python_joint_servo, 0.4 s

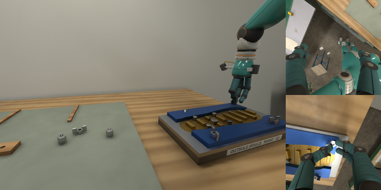R joints -4 122 -37 83 140 -50 69, 266 -683 906, 1 -2 -100, -22 -97 1, 5, tips 0 -9 143, 12 13 146, -12 13 146. L joints 170 87 -118 93 -48 116 -52, 326 330 1318, 0 0 -100, 0 -100 0, 126, tips 0 75 145, 12 -74 147, -12 -74 147. Torso joints 470. Base. Head -46 16. Camera 172 -67 1067, 67 -69 -28, -72 -70 0
right.servo_j([-0.068, 2.131, -0.649, 1.452, 2.440, -0.867, 1.205])
right.gripper.move(0.005)
right.move_thumb(0.000, -0.009, 0.143)
right.move_index(0.012, 0.013, 0.146)
right.move_middle(-0.012, 0.013, 0.146)
left.servo_j([2.965, 1.516, -2.064, 1.627, -0.832, 2.020, -0.909])
left.gripper.move(0.126)
left.move_thumb(0.000, 0.075, 0.145)
left.move_index(0.012, -0.074, 0.147)
left.move_middle(-0.012, -0.074, 0.147)
torso.move(0.470)
base.move(0.000, 0.000, 0.000)
head.move(-0.799, 0.280)

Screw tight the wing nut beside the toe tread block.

right.servo_j([0.148, 2.086, -0.786, 1.464, 2.323, -0.912, 1.284])
right.gripper.move(0.011)
right.move_thumb(0.000, -0.014, 0.145)
right.move_index(0.012, 0.014, 0.146)
left.servo_j([2.965, 1.515, -2.064, 1.626, -0.833, 2.020, -0.910])
